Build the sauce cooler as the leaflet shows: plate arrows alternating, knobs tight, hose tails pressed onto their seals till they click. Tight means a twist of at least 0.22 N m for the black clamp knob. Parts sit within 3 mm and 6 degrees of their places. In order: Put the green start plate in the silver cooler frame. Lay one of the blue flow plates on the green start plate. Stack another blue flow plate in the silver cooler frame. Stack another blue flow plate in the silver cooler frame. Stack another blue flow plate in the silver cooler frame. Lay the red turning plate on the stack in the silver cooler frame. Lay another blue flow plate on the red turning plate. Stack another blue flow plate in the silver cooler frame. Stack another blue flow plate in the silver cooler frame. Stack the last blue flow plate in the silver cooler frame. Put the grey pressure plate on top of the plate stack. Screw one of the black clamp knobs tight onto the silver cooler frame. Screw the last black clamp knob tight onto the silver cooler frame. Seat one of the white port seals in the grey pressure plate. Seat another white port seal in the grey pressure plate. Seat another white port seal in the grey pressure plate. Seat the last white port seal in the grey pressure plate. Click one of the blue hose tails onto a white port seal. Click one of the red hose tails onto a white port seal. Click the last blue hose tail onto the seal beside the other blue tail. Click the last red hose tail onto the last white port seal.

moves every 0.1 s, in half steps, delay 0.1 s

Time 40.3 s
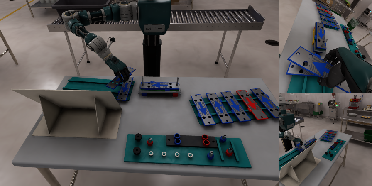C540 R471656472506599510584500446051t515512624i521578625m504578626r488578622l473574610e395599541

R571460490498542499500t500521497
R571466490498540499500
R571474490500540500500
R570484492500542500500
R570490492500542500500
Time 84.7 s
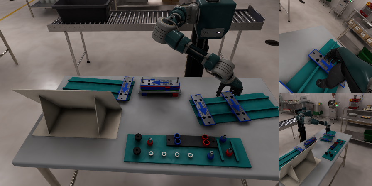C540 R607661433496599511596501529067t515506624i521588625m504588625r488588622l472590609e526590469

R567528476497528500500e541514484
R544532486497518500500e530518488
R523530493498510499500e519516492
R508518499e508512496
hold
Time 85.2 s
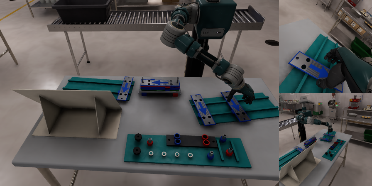C540 R620668428498599511599500511067t515506624i521588625m504588625r488588622l472590609e536593465

hold
hold
R500520500
R500542500499502502500
R500546503
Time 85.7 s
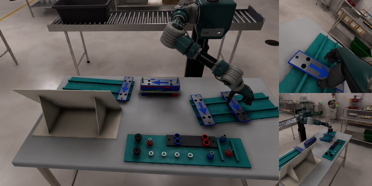C540 R619671428499599511599500511067t515506624i521588625m504588625r488588622l472590609e536594465

R502534504
R502518504498500499500
hold
R502500501
Rt500502500i500497500m500497500r500498500l500498500
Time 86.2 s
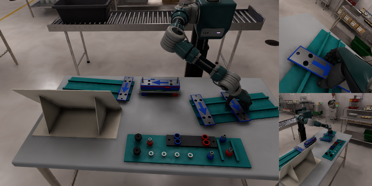C540 R619677428499599510600500510067t515506624i521588625m504588625r488588622l472590609e537599465

Rt500508500i500492500m500492500r500492500l500493500
Rt500501500i500499500m500499500r500494500l500495500
Rt500511500i500495500m500497500r500494500l500495500
Rt500501500i500498500m500498500r500498500l500499500
Rt500504500i500495500m500495500r500495500l500496500
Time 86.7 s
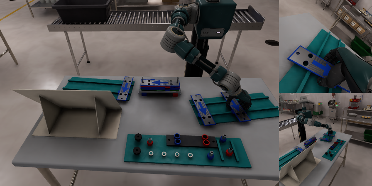C540 R619677428499599510600500510055t515513625i521582625m504583625r488581622l472582609e537600464

Rt500498500i499500500m500495500r500500499
Rt500504500i500498500m500499500r500499500l500496500
R502498501t501521497i500490499m500496499r500498500
Rt502536491i500482497m500492498r500496500
R502496501t503541488i499478496m500489497r500494499
R500484503t502537489i499479496e501488498
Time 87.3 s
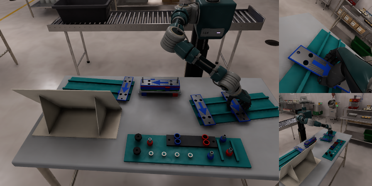C540 R619677428499599510600500510051t516515624i521580625m504580625r488580622l473578609e537599464

R496470505500496500500t502535490i500478496m501487497l500497500e496480502
R477460513500488500500t501531492i500481497m501489498
R456458521500480500500t500526494i500484497m501490498r500496500
R432450525500474500500t499521496i500487498m500492499
R421448529502468501500t499518497i500489499m500494499r500497500e447480525
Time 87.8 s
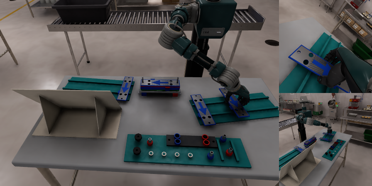C540 R614670430498600510598500518050t516515625i521580625m504580625r487579621l473575609e532595466

R414446535502462501500t498516497i500490499e453474524
R413446536502462501500t498515498i500491499m500495499e453472527
R412444535502462501500t499518497i500490499m500494499
R412448535502462501500t500523496i500487499m500493499
R412452535502462501500t501526495i500486498
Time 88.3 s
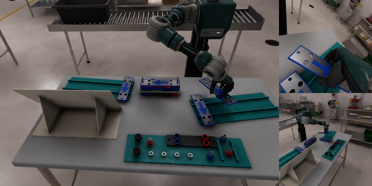C540 R592656438495600508588500547051t515513624i521580625m504580626r487579622l473575609e518589474

R412458538502462501500m501492498r501496499e460482532
R410468536502460501500e461484533
R412478535500460503500t501525495i500487498m500493498e464488533
R412486535500462503500e464496533
R410490536502462501500e466496534
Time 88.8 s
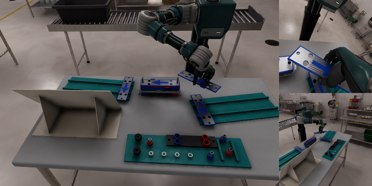C540 R569647447492600505567501574050t515513624i521579625m504579625r488579621l473575609e507585483

R412494538502462501500
R412494538502462501500t501524496r500497500
R412496538500462503500
R412498535500462503500e467500542
R413502533502462501500
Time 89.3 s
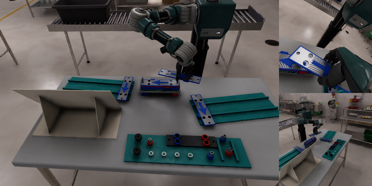C540 R545646456491600502539502592051t515513624i521579625m504579625r488579622l473575609e497585493

R417502534502464501500
R428506530502468501500t501523496i499488498
R443510524500476503500
R468518515500486503500
R487524510500492503500
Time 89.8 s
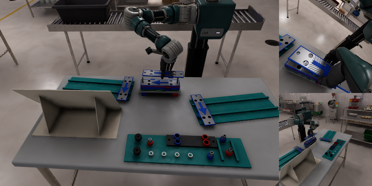C540 R525647463490600499510502599051t515513624i521579625m504579625r488579622l473575609e489587504

R498516503
hold
R503498502
hold
R503500502
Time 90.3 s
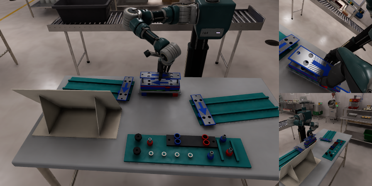C540 R523651464489599499507502600051t515513624i520579625m504579625r488579622l473575609e488589505

R503504502e500496500
R503510502500498497500e500498500
R503512502
R503514502
R502508501
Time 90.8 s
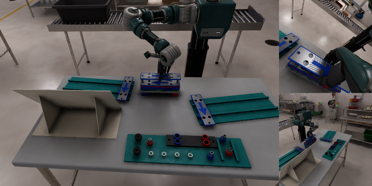C540 R523653464490600499506502600051t515513624i520579625m504579625r488579622l473575609e488588505

hold
Rt501524496
hold
R502502504
R502522504499498502500
R502542501
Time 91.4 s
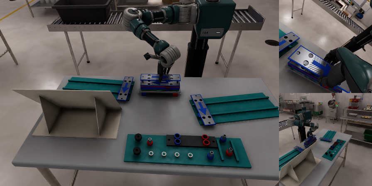C540 R523655464490600499506502600051t515514624i520579625m504579625r488579622l473575609e488589505

R503542500
R500530500t501518497i500491499m501495499r500498500
R502514501500500500500t500506500i500497500m500498500r500499500
R503504502t500499500i500501500m500501500r500501500l500501500
Rt500499500i500501500m500501500r500502500l500502500
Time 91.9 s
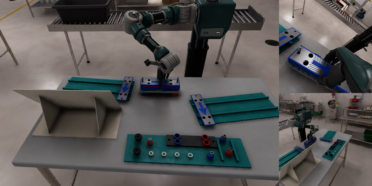C540 R523663464490599499505502600052t515513625i520580625m504579625r488579622l473575609e489592503

R503498502t500499500i500502500m500502500r500503500l500503500
Rt500498500i500502500m500503500r500503500l500503500
Rt499494500i500505500m500506500r500505500l500507500
Rt499493500i500506500m500506500r500507500l500510500
Rt500496500r500505500
Rt500499500
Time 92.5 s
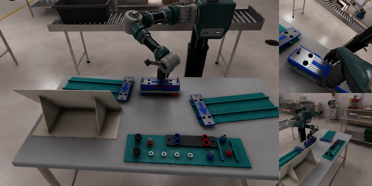C540 R523663464490599499505502600064t515506625i521586625m504586625r488586622l472584610e489592503

R502486501t500501500l500501500
R502464501l500502500
R495450503500508500500e494480513
R482450506500520500500
R469454507500530500500
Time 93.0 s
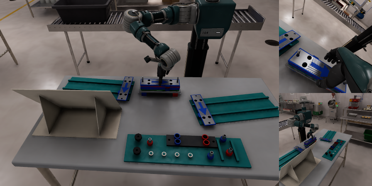C540 R523657464490599499507502600067t515506625i521587625m504587625r488588622l472590609e488590505

R464460507502538501500
R461466508502540501500
R461474508500540500500
R461482508500540500500
R463486509500540503500
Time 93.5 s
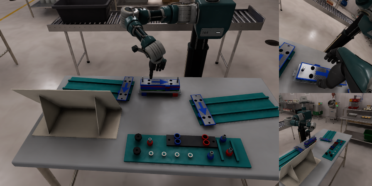C540 R513647466490599503538501593067t515506625i521587625m504587625r488588622l473589609e484589514

R463488509500540503500
R461490510500540500500
R460494509500540500500
R461496508500540500500
R461498508500540500500e493502525
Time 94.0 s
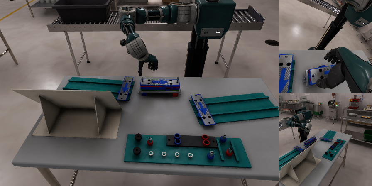C540 R502645468492599507568501573067t515506625i521587625m504587625r488588622l473589609e481591522

R460498509499540502500
R463498509499540502500
R461498510502540501500
R460502509502538501500
R461506508500538500500
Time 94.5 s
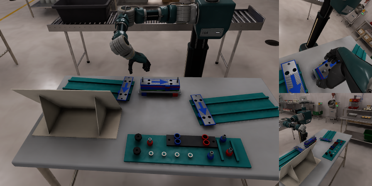C540 R492644469495599509590500544067t515506625i521587625m504587625r488588622l473589609e479593530

R463512509500540500500
R461518510500540500500
R460532509499540502500
R460548509499540502500
R464564510499538502500
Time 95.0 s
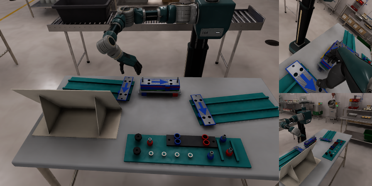C540 R481649471499599511600500510067t515506625i521587625m504587625r488588622l473589609e478596537

R468570508500534500500
R477568507500524500500
R489558504499512502500
R499538504499504502500
R503516502
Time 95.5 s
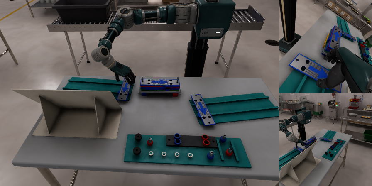C540 R473666472502599511599500484067t515506625i521587625m504587625r488588622l473589609e478599539

hold
hold
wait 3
R503496502
hold
hold
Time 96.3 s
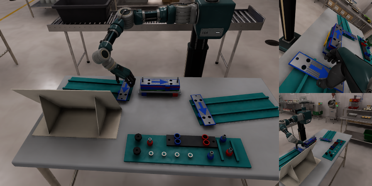C540 R473668472502599511599500484067t515506625i521587625m504587625r488588622l473589609e478599539

hold
R502520501497500500500
R500542500
R500548500e502502478
R500536500e500500480
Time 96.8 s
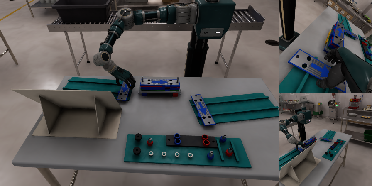C540 R473673472502599510599500484067t515506625i521587625m504587625r488588622l473589609e478600538

R504518501e500498487
hold
hold
Rt500502500i500497500m500497500r500497500l500499500
Rt500507500i500492500m500492500r500492500l500494500
